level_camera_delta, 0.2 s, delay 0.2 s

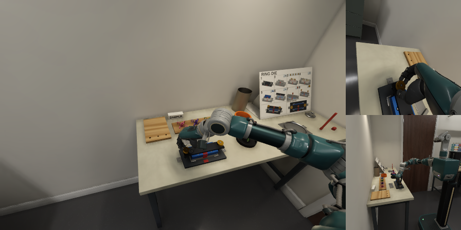R 61 477 362, 1 100 -2, -84 2 54, 22, tips 15 29 124, 24 66 125, 6 65 125, -10 40 59, -21 39 53. Base. Head -11 38. Camera 551, 0 62 79, 100 0 0

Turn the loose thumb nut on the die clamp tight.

R498500500501590498486t503514496i498492498m500494498r499502498l500501499 B500500500 E501500
